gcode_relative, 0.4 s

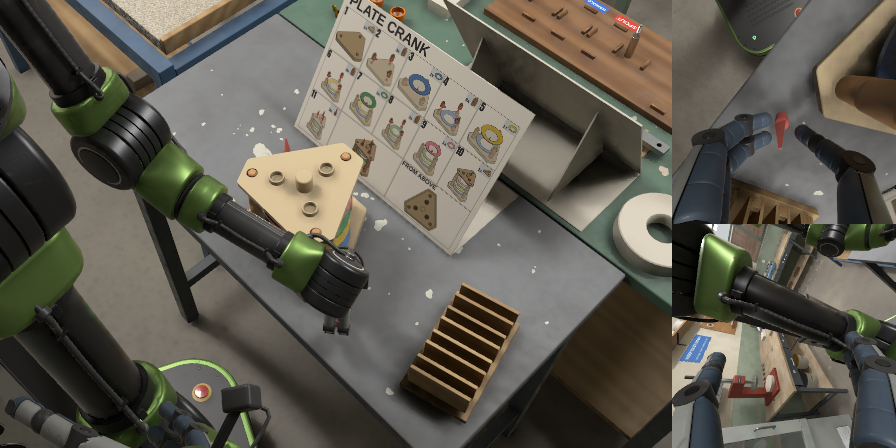R 122 -347 1419, -52 79 -32, 55 2 -84, 126, tips 0 -75 146, 12 74 147, -12 74 147. L 431 -74 891, -1 0 -100, 49 87 0, 24, tips 0 20 144, 12 -22 146, -12 -20 146. Base. Camera 228 -602 2019, 19 51 -84, 94 -35 0

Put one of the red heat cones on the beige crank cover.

T2 G91 G1 X-0.2 Y-0.6 Z-8.5 A0.0 B0.0 C0.0 S25.5
T2 M100 (thumb) 0.0 0.7 1.5
T2 M100 (index) 0.0 -1.0 0.7
T2 M100 (middle) 0.0 -0.5 0.9
